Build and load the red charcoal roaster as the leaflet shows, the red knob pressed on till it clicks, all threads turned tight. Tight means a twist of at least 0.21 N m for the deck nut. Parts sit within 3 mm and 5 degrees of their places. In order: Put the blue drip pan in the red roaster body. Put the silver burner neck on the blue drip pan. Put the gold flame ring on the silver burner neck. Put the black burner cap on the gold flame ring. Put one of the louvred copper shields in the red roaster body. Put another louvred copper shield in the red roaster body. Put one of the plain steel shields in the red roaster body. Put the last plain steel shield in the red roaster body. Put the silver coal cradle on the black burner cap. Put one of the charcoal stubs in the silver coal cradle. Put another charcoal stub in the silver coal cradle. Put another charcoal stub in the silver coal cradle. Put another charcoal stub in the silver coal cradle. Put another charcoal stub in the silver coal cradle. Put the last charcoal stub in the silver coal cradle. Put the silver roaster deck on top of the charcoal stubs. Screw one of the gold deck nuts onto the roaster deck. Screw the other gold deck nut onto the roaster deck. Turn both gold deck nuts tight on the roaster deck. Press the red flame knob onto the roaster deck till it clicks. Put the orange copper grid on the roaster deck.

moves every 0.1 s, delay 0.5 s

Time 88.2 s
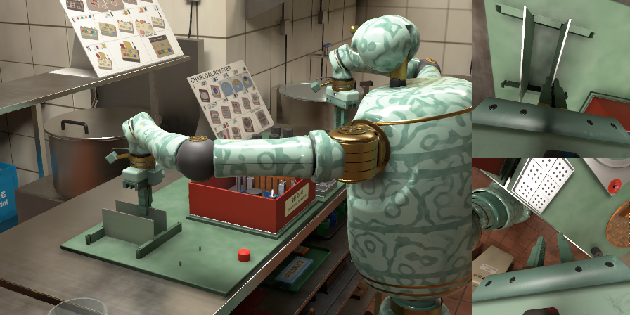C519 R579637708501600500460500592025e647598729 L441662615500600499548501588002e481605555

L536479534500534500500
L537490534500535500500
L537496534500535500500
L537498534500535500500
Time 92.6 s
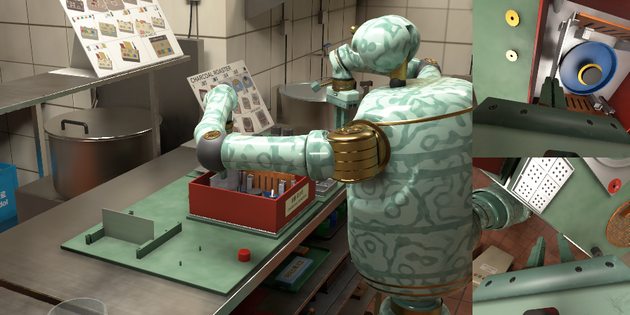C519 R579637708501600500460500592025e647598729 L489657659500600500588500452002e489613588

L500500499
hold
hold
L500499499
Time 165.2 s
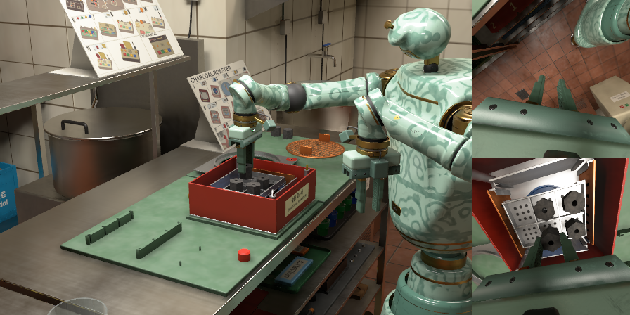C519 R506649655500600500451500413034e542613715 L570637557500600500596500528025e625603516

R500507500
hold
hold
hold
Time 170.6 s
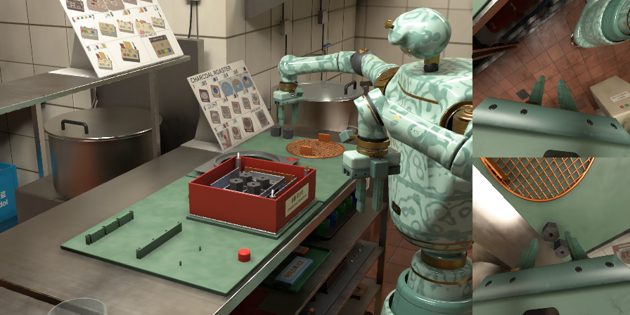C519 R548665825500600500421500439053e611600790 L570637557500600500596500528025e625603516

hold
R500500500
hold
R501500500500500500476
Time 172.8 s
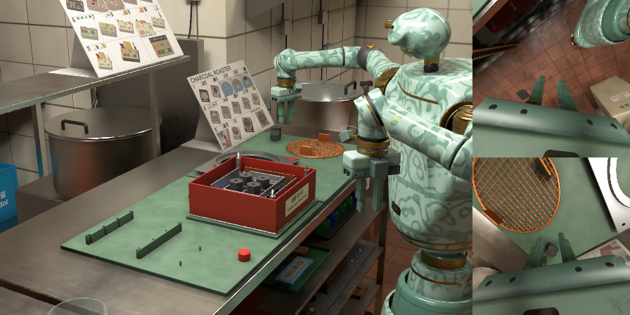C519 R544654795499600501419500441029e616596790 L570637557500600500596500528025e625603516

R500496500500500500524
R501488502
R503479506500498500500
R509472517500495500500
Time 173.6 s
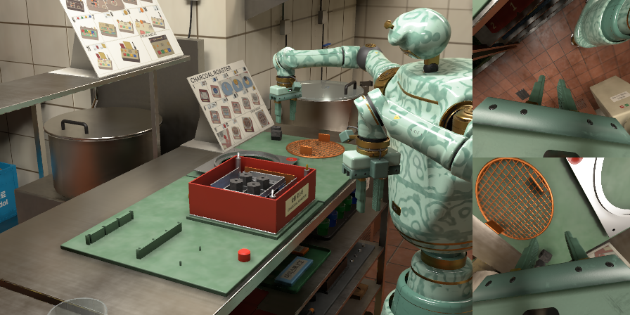C519 R543651791500600500418500443053e616595790 L570637557500600500596500528025e625603516

R507495512
R503497505500499500500
hold
hold
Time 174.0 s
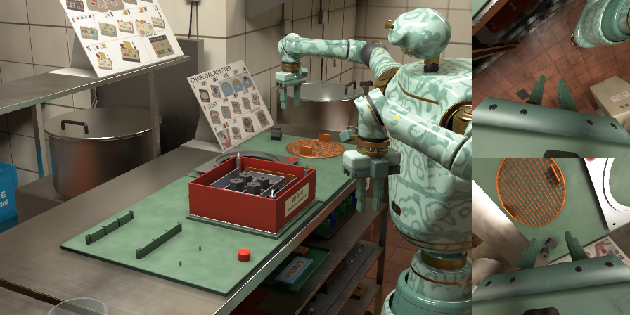C519 R549640800500600500425500434053e619593790 L570637557500600500596500528025e625603516

R501500500
R500501502
R497503509500502500500
R492507517500504500500
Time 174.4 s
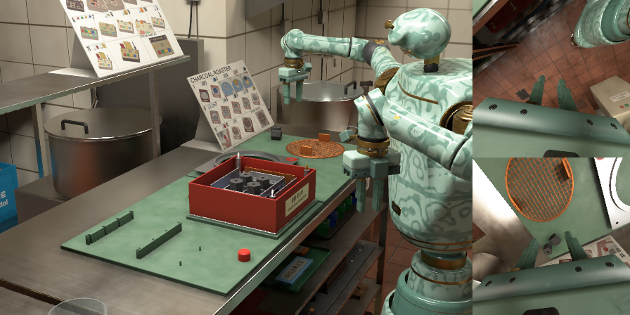C519 R551638805500600500428500431053e621592790 L570637557500600500596500528025e625603516

R486512528500507500500
R481517537501510500500
R479521543501512500500
R479524543501512500500
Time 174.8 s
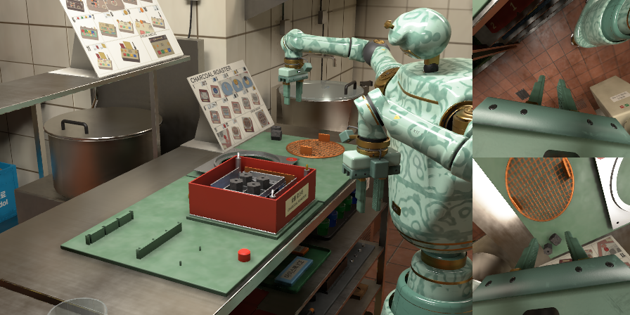C519 R551639805500600500427500431053e621592790 L570637557500600500596500528025e625603516

R482529536501510501500
R486532527501508501500
R492530517501505500500
R496526509
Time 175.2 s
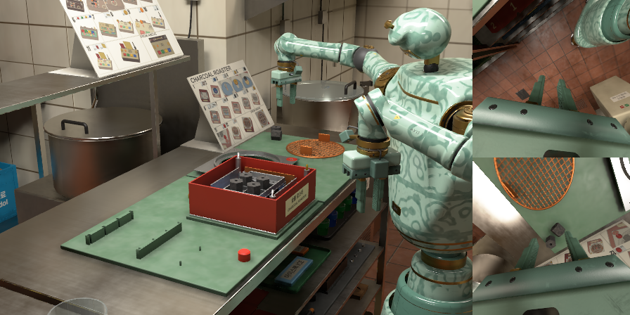C519 R544644818500600500420500440053e613597790 L570637557500600500596500528025e625603516

R498519504
R499511502
R500505501
hold
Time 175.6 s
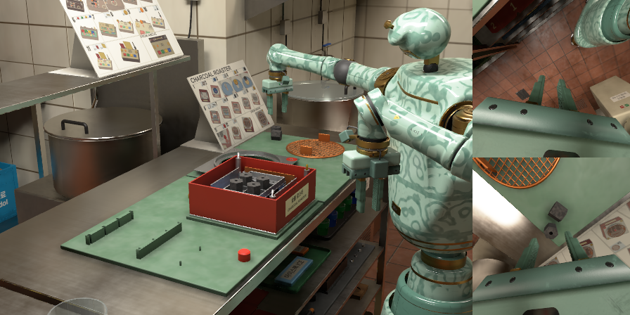C519 R538656831500600499413499451053e596607787 L570637557500600500596500528025e625603516

hold
hold
hold
hold
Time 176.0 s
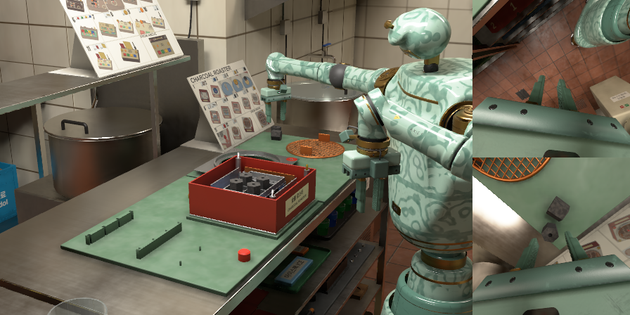C519 R537664833500600500412500452053e592611786 L570637557500600500596500528025e625603516

R500499499
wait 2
R500500500500501500500
hold
R500501500500499500500
R501505502500494500500
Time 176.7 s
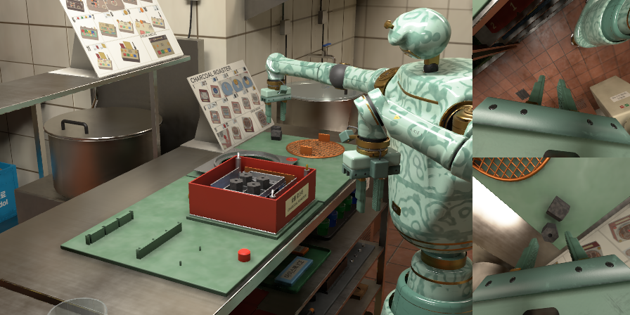C519 R537664833500600500412500452053e592611786 L570637557500600500596500528025e625603516

R502511503500491500500
R502516502500493500500
R501518501
R501515500
R500510500
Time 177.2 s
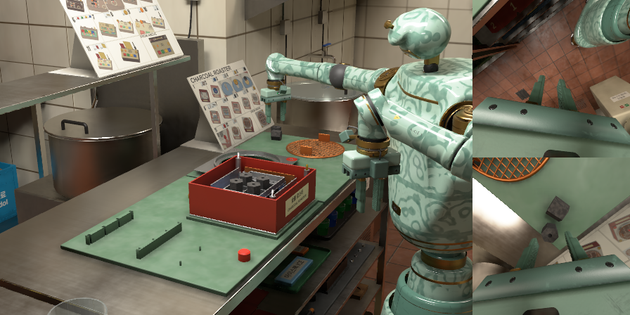C519 R537664833500600500412500452053e592611786 L570637557500600500596500528025e625603516

hold
R500501500
hold
hold
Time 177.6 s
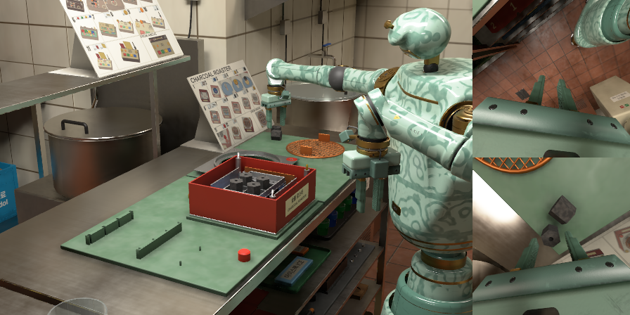C519 R537670834500600500417500444053e591613785 L570637557500600500596500528025e625603516

R501499500500500500476
hold
hold
hold
R500497500
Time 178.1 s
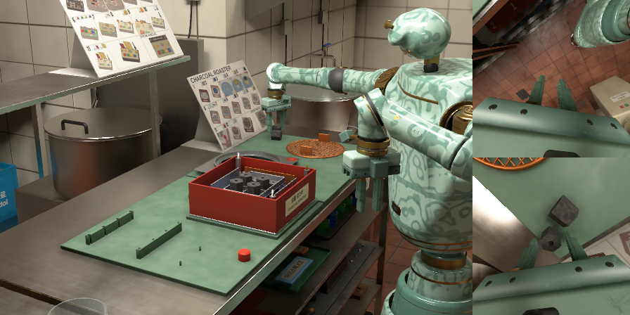C519 R537673834500600500417500444053e591614785 L570637557500600500596500528025e625603516

R500488500500500500495
R500476497
R500461490
R499453480500502500500
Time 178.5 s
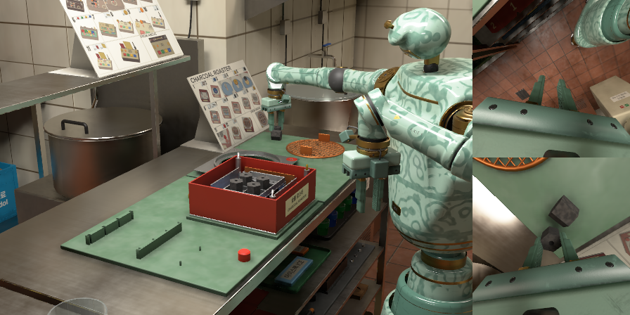C519 R538673834500600500417500444034e591614785 L570637557500600500596500528025e625603516

R498456465500504500500
R497466452499505500500
R497479443499505500500
R496488439499505500500
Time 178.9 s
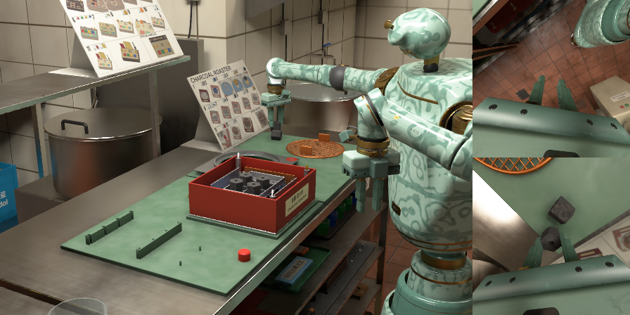C519 R537666833500600500417500444034e592612786 L570637557500600500596500528025e625603516

R496494437499506500500
R496497437498506500500
R496497437498506500500
R496497436499506500500
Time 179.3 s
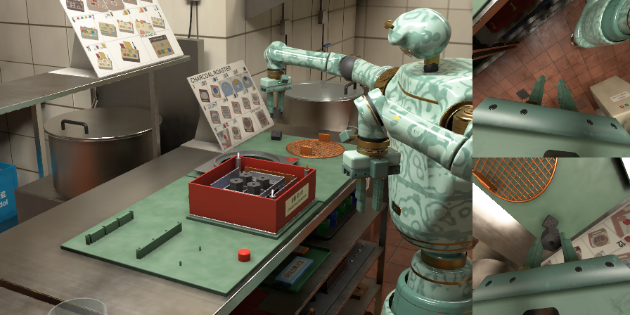C519 R536650817500600501414500449034e601604789 L570637557500600500596500528025e625603516

R496497436499506500500
R496497436499506500500
R496497437499506500500e472519493
R495497437499506500500e468517490
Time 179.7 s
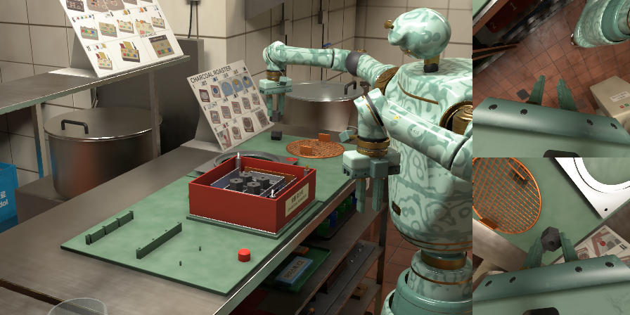C519 R534647792499600501410500456034e606600790 L570637557500600500596500528025e625603516

R495496436499506500500
R495496436499506500500
R496497437499506499500
R496496438499506500500
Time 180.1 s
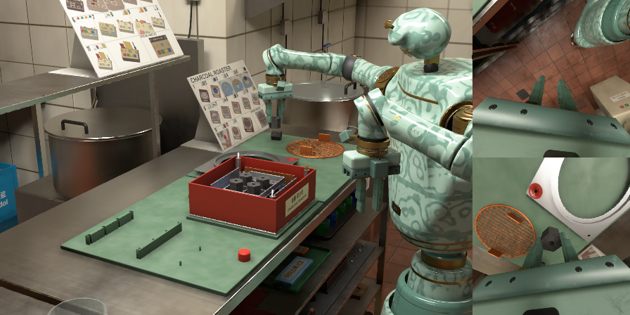C519 R532646766499600501407500464034e601604789 L570637557500600500596500528025e625603516

R496496438500506500500
R496496438499506500500
R496496437499506500500e461491467
R496496438499506500500e462489462
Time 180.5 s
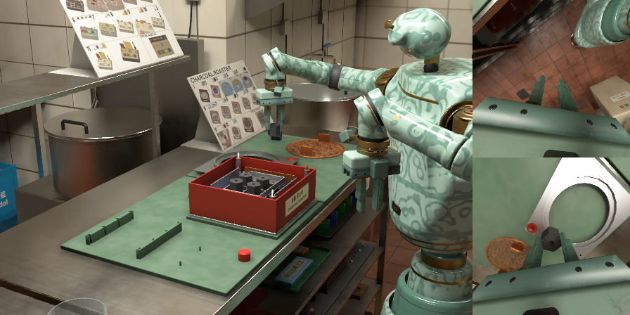C519 R530645740500600500404500472034e587611784 L570637557500600500596500528025e625603516

R496496438499507500500e464491458
R496496438499507500500e467494454
R496496438499506501500
R496497438499506501500
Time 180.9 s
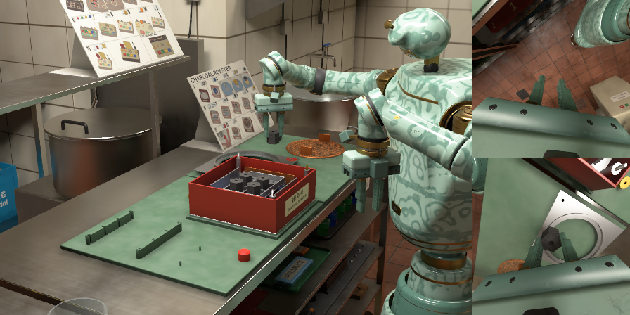C519 R528643714500600500402500480034e569612772 L570637557500600500596500528025e625603516

R496500441499506500500
R496504448499505500500
R497511459499504500500e490510465
R498516472498503501500
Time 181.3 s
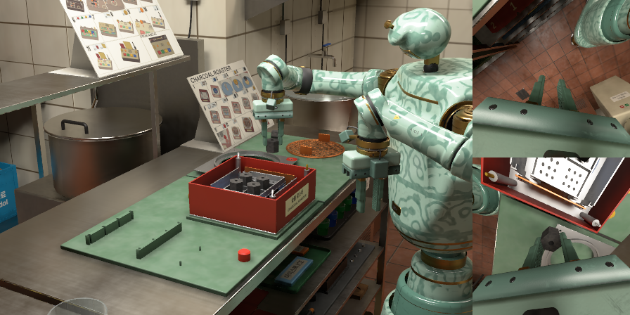C519 R526642689500600501401501489034e554608755 L570637557500600500596500528025e625603516

R499517486
R500513495499501500500
hold
hold
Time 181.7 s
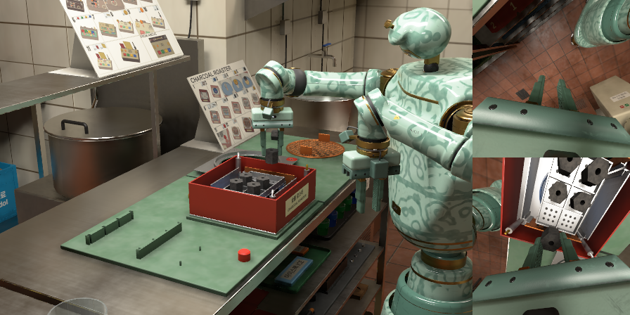C519 R524643665500600501400500496034e545605734 L570637557500600500596500528025e625603516

hold
hold
hold
R500500501
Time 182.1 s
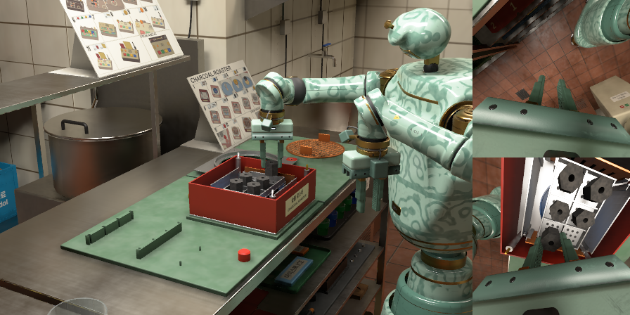C519 R524649660500600500400500499034e543610728 L570637557500600500596500528025e625603516

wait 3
R501505501
R501511501
R501514500
R500513500
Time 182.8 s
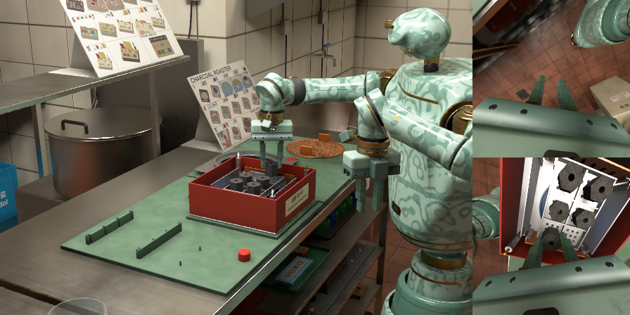C519 R524649660500600500400500499034e543611728 L570637557500600500596500528025e625603516

R501510500
R501507500
hold
R500501500
hold
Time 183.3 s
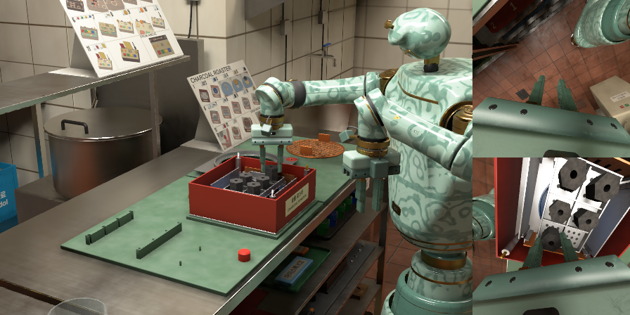C519 R524653660500600500400500499034e544613728 L570637557500600500596500528025e625603516

hold
R500500500
hold
hold
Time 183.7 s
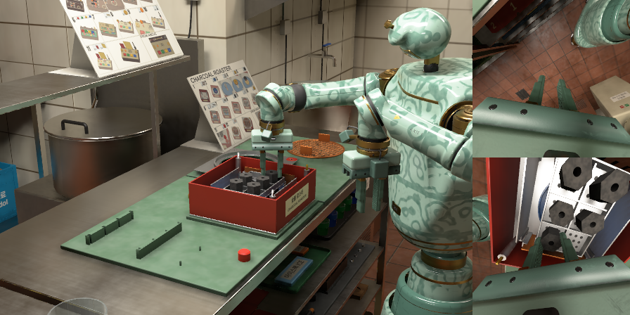C519 R524656660500600500400500499034e544616728 L570637557500600500596500528025e625603516

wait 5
R500500500500500500523
hold
hold
R501499500
R501497501
R501488502
R501478505501502501500
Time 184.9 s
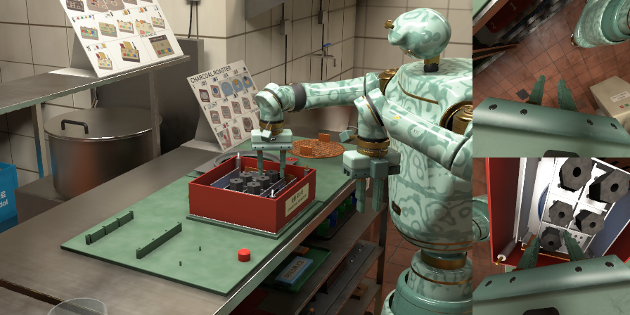C519 R524656660500600500400500499057e544616728 L570637557500600500596500528025e625603516

R502468518501506502500
R503466533501511504500
R505476550501516506500
R506490560501520507500e521490554
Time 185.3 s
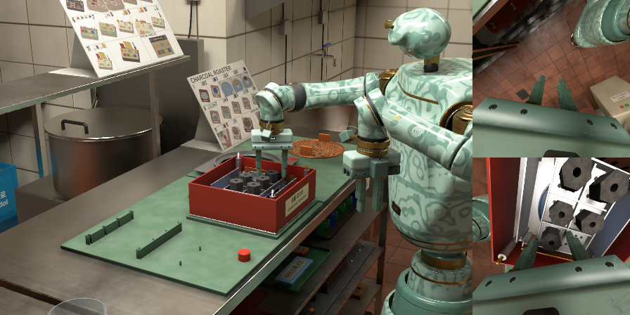C519 R524655660500600500400500499057e544615728 L570637557500600500596500528025e625603516

R507501564500522507500e528500557
R506507565500522507500e533504555
R507509565500522507500e539506554
R507510565499522508500
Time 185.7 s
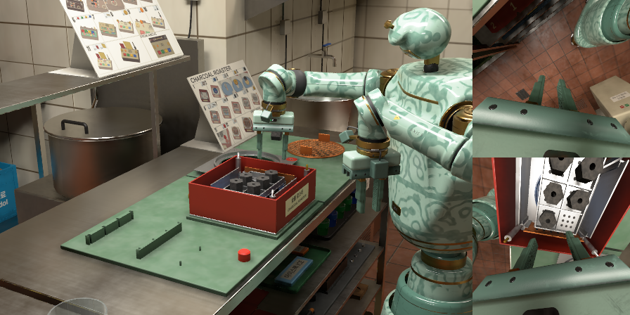C519 R525643669496600501401496510057e545605735 L570637557500600500596500528025e625603516

R507510565499522508500
R507511565498521508500
R507510564498521508500
R507509564497521509500
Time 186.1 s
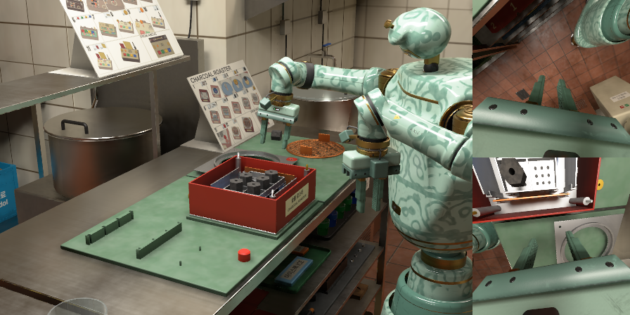C519 R527644695486599504409485539057e556604758 L570637557500600500596500528025e625603516

R507509564497521509500
R507509564496520509500
R506509563496520509500
R506509563495520510500e558489507
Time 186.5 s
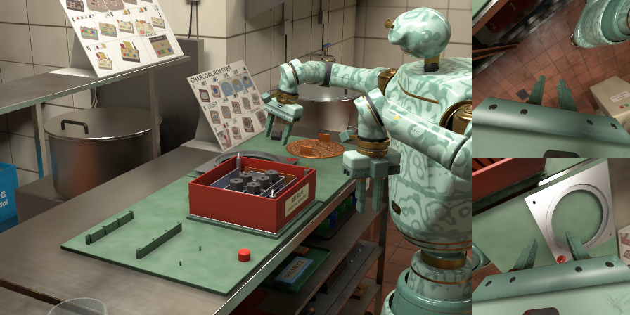C519 R530648722476597507428477565057e576606778 L570637557500600500596500528025e625603516

R507509563494520510500e553491502
R507508563493519510500e548494499
R507508563493519510500e541496497
R507509563493519510500e533499496
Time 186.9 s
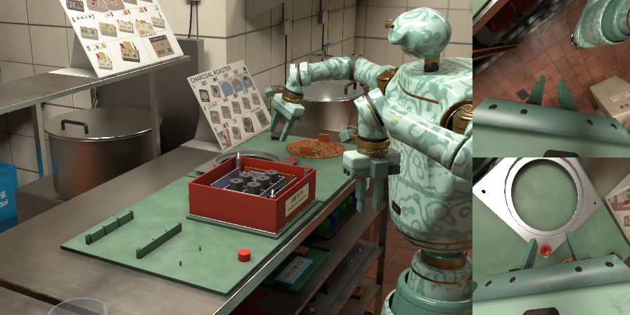C519 R533652749466593510453474585057e603604789 L570637557500600500596500528025e625603516

R506509563493519510500e527502496
R506509562492518511500e521504496
R506508559492517510500e515506497
R506508553492516509500e509507498
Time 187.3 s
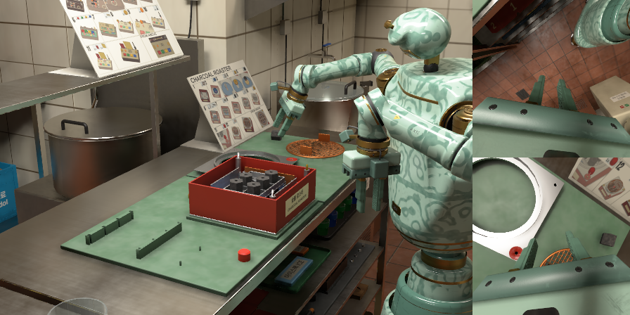C519 R536656775456589513483478596057e626600791 L570637557500600500596500528025e625603516

R504508544493513508500
R503509533495510506500
R501509520497506504500
R501508510498503502500
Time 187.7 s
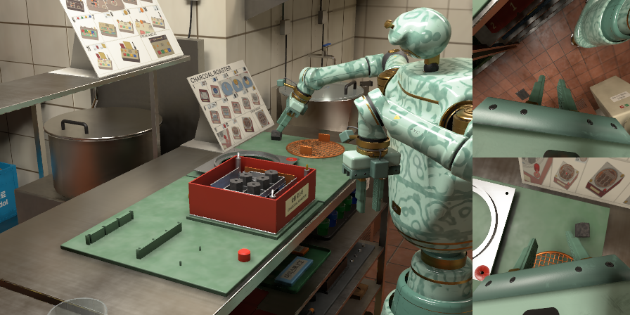C519 R538660801448584516511488599057e637600789 L570637557500600500596500528025e625603516

R500505504
hold
hold
hold
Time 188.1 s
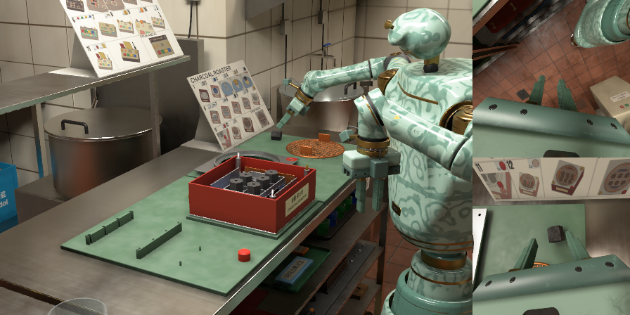C519 R540663818442580518529499596057e640603788 L570637557500600500596500528025e625603516

hold
hold
R500500499
hold
hold
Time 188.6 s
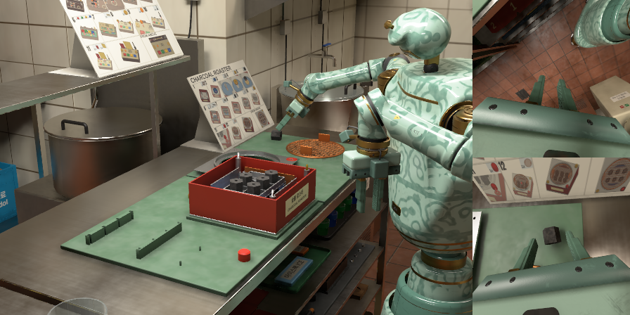C519 R540665820442579518530500595057e639603789 L570637557500600500596500528025e625603516

R500501499
R499508500
R496516501
R493519502
R492517502
R493514502
R494510502
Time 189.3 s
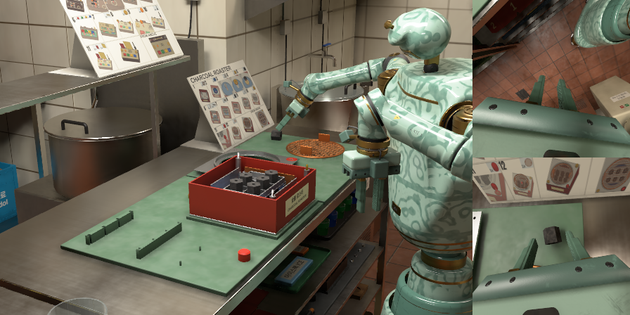C519 R540666819442579518530500595057e639603789 L570637557500600500596500528025e625603516

R496505502
hold
R500500500
Re501505500
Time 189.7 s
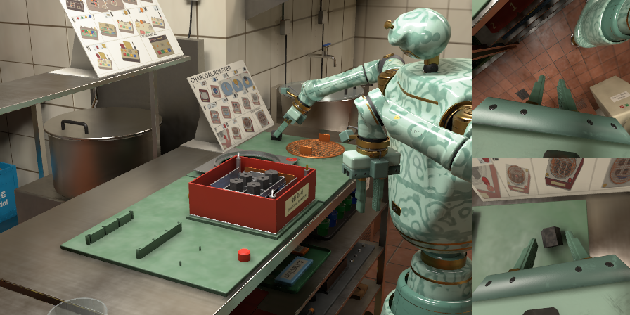C519 R538673820442579518530500595057e635604790 L570637557500600500596500528025e625603516

hold
hold
hold
R501499500500500500477
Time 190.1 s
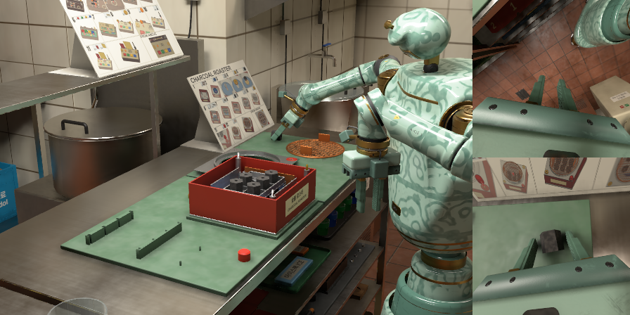C519 R536676821442579518530500595057e632605790 L570637557500600500596500528025e625603516

hold
hold
hold
R500498500
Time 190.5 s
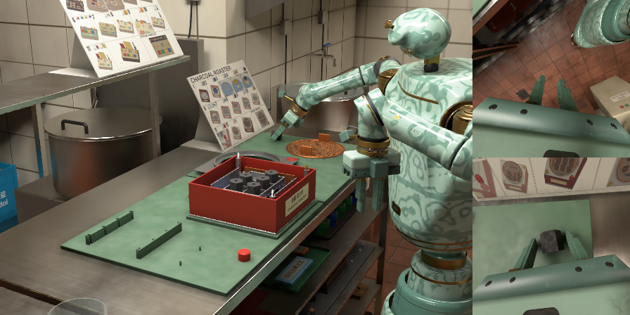C519 R536676821442579518530500595057e632606790 L570637557500600500596500528025e625603516

R500491499502499499495
R499484498506496497500
R497485495514490491500
R494490493522484485500
R493495492526480481500
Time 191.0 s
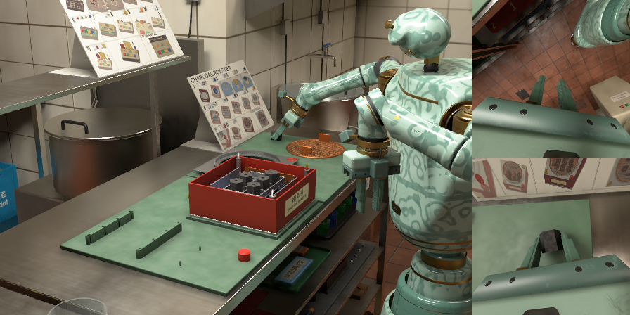C519 R536675821442579518530500595039e632606790 L570637557500600500596500528025e625603516

R493497492527479479500
R494499492525479478500
R494499492524479477500
R494499492523480475500
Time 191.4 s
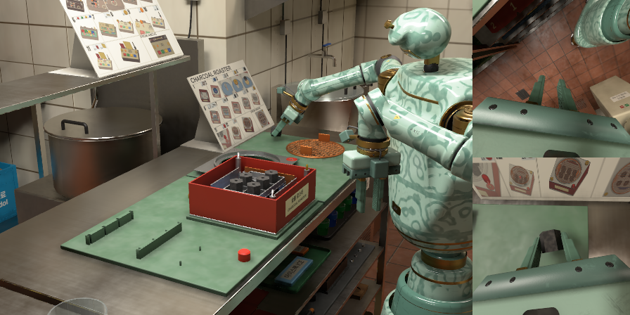C519 R535671820445581522523489597039e632604790 L570637557500600500596500528025e625603516

R494499491522480474500
R493499491520480473500
R494499491519480472500
R494498492517481471500
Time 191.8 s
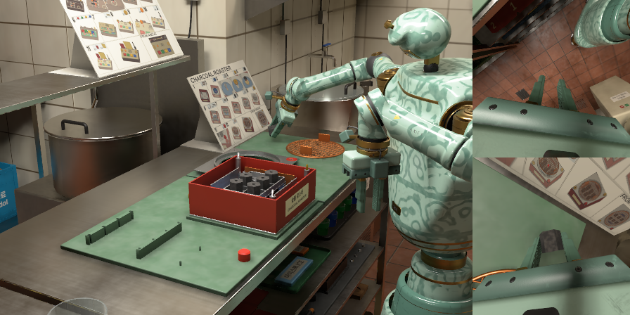C519 R533670816461583539486453587039e623603791 L570637557500600500596500528025e625603516

R494498491517482470500
R494499491516483469500
R494499491515483468500
R494502492512485469500e468508488
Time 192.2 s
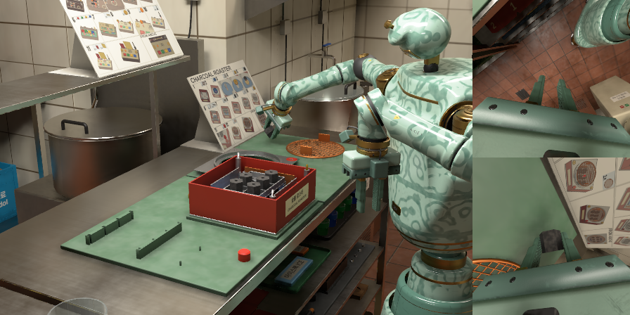C519 R530669813477580555444443560039e611604791 L570637557500600500596500528025e625603516

R495505492510488472500
R497507495506493483500
R500510498503497493500
R501507500
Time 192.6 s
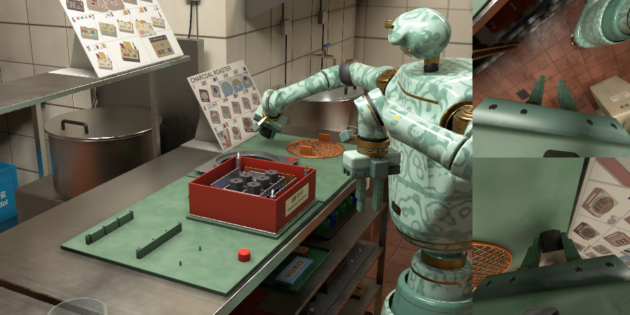C519 R527669809494571570411465528039e598609788 L570637557500600500596500528025e625603516

R501503500
R500500500
hold
hold
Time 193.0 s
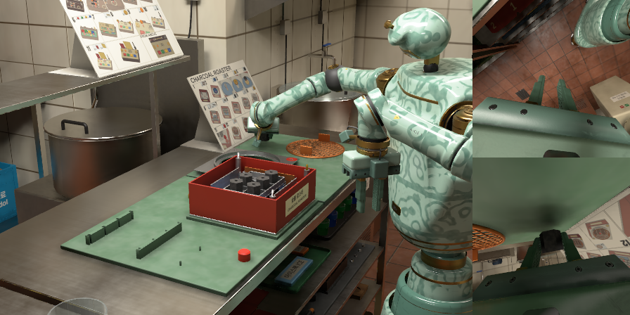C519 R525671806506561579400499509039e586612783 L570637557500600500596500528025e625603516

hold
R500500500500500500522
hold
hold
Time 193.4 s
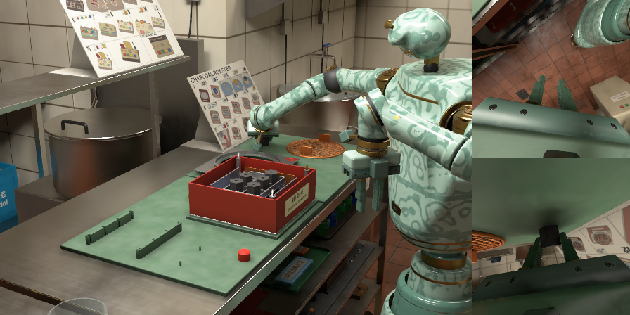C519 R525673806506560579400500508034e586613783 L570637557500600500596500528025e625603516

R501499500
hold
R501493500498500500500
R500486500496500500500
